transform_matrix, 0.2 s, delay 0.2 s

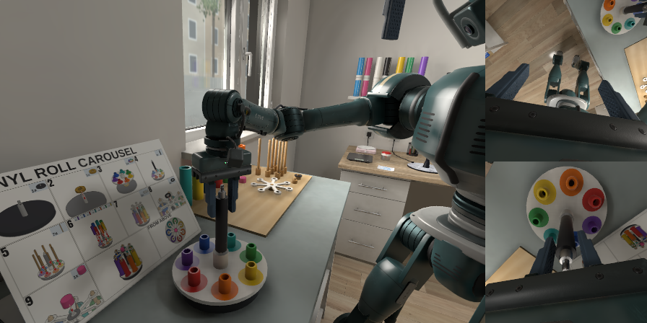R 579 -125 179, -1 0 -100, 97 24 -1, 36. L 401 114 503, 0 0 -100, 0 -100 0, 110. Base. Camera 699 343 426, -31 -91 -29, -95 32 4
right matrix: -0.237 0.971 -0.006 0.579 0.971 0.237 -0.001 -0.125 0.000 -0.006 -1.000 0.179; gripper: 0.036
left matrix: 1.000 0.001 0.001 0.401 0.001 -1.000 0.000 0.114 0.001 0.000 -1.000 0.503; gripper: 0.110
base: 0.000 0.000 0.000

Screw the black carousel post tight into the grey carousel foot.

right matrix: -0.886 0.463 -0.011 0.579 0.463 0.886 -0.001 -0.125 0.009 -0.006 -1.000 0.179
left matrix: 1.000 0.001 0.000 0.401 0.001 -1.000 0.000 0.115 0.000 0.000 -1.000 0.503
